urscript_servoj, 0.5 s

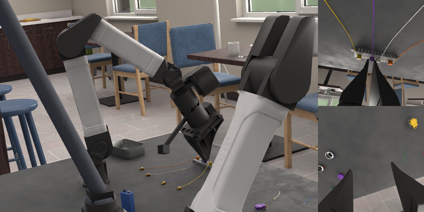R joints 0 31 66 89 90 6, 398 -294 124, -10 -1 -99, 9 100 -2, 75. L joints 12 -9 137 23 101 18, 347 257 28, 50 8 -86, -16 99 1, 10. Camera -211 -963 480, 33 92 -22, 93 -36 -9
servoj([0.0082, 0.5425, 1.1442, 1.5560, 1.5774, 0.0971]) # right
rq_move(0) # right
servoj([0.2126, -0.1532, 2.3871, 0.4076, 1.7587, 0.3193]) # left
rq_move(222) # left

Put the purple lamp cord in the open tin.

servoj([0.2122, -0.1504, 2.3929, 0.4023, 1.7586, 0.3164]) # left
rq_move(240) # left
